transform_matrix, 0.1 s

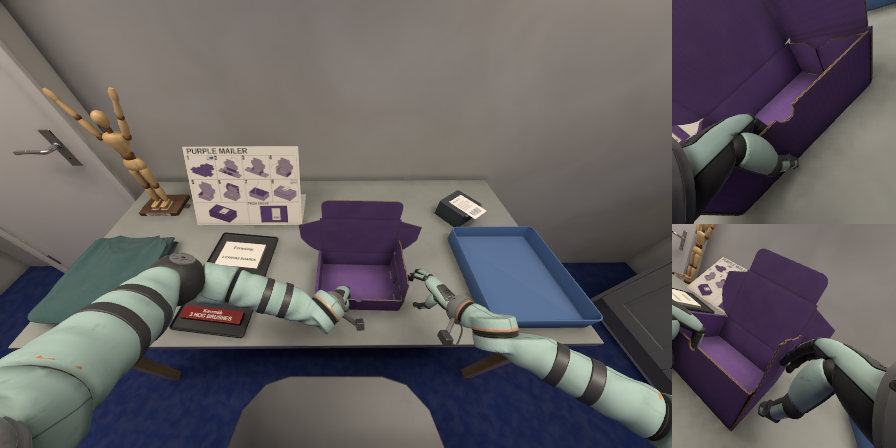R 372 -209 110, 29 41 -87, 91 15 37, 54, tips 12 7 104, 18 74 105, 4 73 105. L 369 -32 14, -7 -17 -98, -98 17 4, 0, tips 13 -34 105, 16 -44 105, 3 -42 103. Base. Head 0 45. Camera 96 -2 685, 67 0 -74, 0 -100 0
right matrix: -0.284 0.915 0.287 0.372 0.901 0.153 0.405 -0.209 0.327 0.374 -0.868 0.110; gripper: 0.054; thumb: 0.012 0.007 0.104; index: 0.018 0.074 0.105; middle: 0.004 0.073 0.105
left matrix: -0.162 -0.984 -0.071 0.369 -0.970 0.172 -0.170 -0.032 0.179 0.041 -0.983 0.014; gripper: 0.000; thumb: 0.013 -0.034 0.105; index: 0.016 -0.044 0.105; middle: 0.003 -0.042 0.103
base: 0.000 0.000 0.000
head: 0.001 0.785

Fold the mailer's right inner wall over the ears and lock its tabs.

right matrix: -0.405 0.862 0.303 0.383 0.884 0.285 0.371 -0.198 0.234 0.419 -0.878 0.107; gripper: 0.062; thumb: 0.012 0.003 0.104; index: 0.019 0.079 0.105; middle: 0.004 0.075 0.105
left matrix: -0.157 -0.984 -0.079 0.368 -0.971 0.168 -0.167 -0.030 0.178 0.051 -0.983 0.005; gripper: 0.001; thumb: 0.017 -0.064 0.089; index: 0.017 -0.028 0.096; middle: 0.004 -0.034 0.100
head: -0.001 0.787
